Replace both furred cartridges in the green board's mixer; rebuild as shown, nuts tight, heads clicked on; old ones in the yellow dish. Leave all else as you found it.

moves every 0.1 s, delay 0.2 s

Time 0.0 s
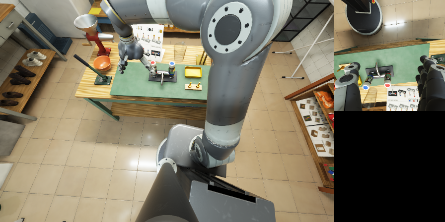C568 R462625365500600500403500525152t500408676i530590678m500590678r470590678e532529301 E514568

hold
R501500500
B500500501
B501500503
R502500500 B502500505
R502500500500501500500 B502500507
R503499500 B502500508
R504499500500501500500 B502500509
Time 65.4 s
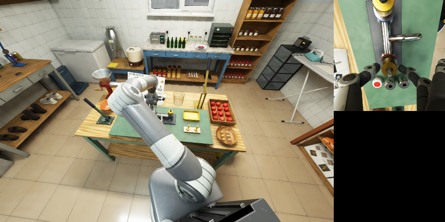C549 R474681414499600496477496403044t500465676i530623658m500532678r470624657e465570328 E481549

Rt500505500m500499500
Rt500505499i500500499m500492498r500499501
Rt500511496i500497502m500480493r500495504
Rt500518494i500494505m500470489r500493506
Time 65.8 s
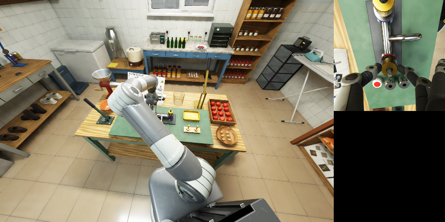C549 R474681414499600496477496403038t500469676i530623659m500530678r470624657e465570328 E481549

Rt500518494i500493505m500471489r500492506
R500499500500493500500t500519494i500494504m500470489r500492506
R500499500500471500500i500496503r500492506
R500499500500451500500i500499501r500492505
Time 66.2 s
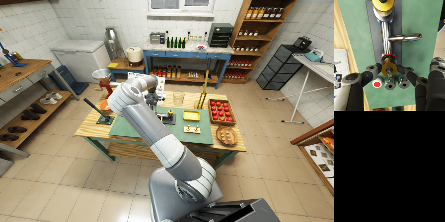C549 R474681414499600496481496402035t500470676i530610669m500528678r470616664e465570328 E481549

R500500500500444500500r500492505
R500499500500443500500m500471489r500492505
R500499500500443500500r500492505
R500500500500444500500i500499500r500492504
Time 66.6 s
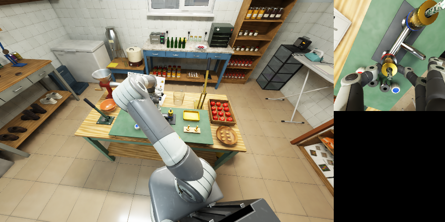C549 R474681414502600496558496419035t500469676i530609670m500528678r470607670e472564330 E481549

R500500499500444500500r500492504
R500499499500443500500r500493504
R501500499500443500500i500496502
R501500499500444500500i500493504
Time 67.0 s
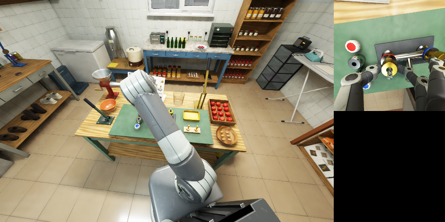C549 R473681414504600500600496493035t500469676i530607670m500528678r470597675e480558331 E481549

R501499500499443500500
R501500500499443500500i500494503
R501500500500444500500
R501500500500444500500
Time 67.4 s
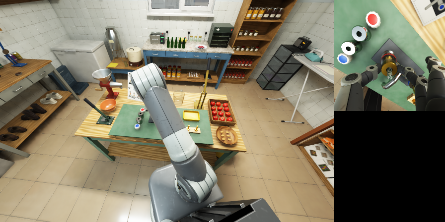C549 R473681414503600503569496572035t500469676i530600674m500528678r470595676e489554334 E481549

R501500500500445500500i500497501
R502500500499446501500
R502500501499446500500
R501500501500446500500i500498501
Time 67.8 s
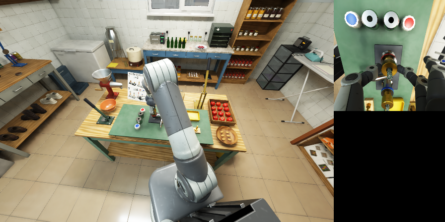C549 R473681414500600504490496599035t500470676i530596676m500528678r470595677e499551337 E481549

R501500501500447500500
R501500501500449500500
R501500501499449500500
R501500501499449500500
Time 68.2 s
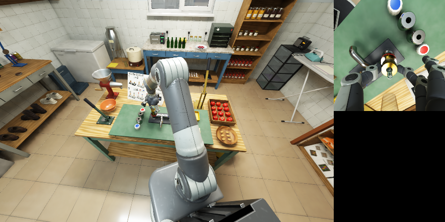C549 R473680414497600503421496561035t500469676i530595676m500528678r470595677e508551341 E481549

R501500501500449500500
R500500501500448500500
R500500501499449500500
R500500501499449500500
